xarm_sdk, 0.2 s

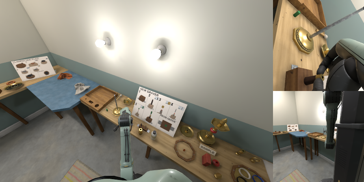R 461 -364 76, -4 -38 -92, 92 -37 12, 2, tips 21 40 128, 24 68 131, 8 54 75, -14 52 68. Base. Head -48 40. Camera 86 -62 784, 51 -57 -64, -74 -67 0
arm.set_servo_cartesian([461.1, -363.8, 76.0, 172.8, 21.4, 65.3])
arm.set_gripper_position(13)
arm.move_thumb(21.3, 40.0, 128.1)
arm.move_index(24.4, 67.8, 130.7)
arm.move_middle(8.2, 53.9, 75.5)
arm.move_ring(-14.2, 52.0, 67.8)
base.move(0.0, 0.0, 0.0)
head.move(-47.9, 40.1)

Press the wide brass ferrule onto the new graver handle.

arm.set_servo_cartesian([461.4, -364.3, 79.5, 173.0, 21.4, 65.4])
arm.set_gripper_position(0)
arm.move_thumb(25.3, 58.0, 120.0)
arm.move_index(27.8, 51.3, 121.2)
arm.move_middle(8.1, 53.9, 75.4)
arm.move_ring(-14.3, 52.1, 67.8)
base.move(0.1, 0.0, 0.0)
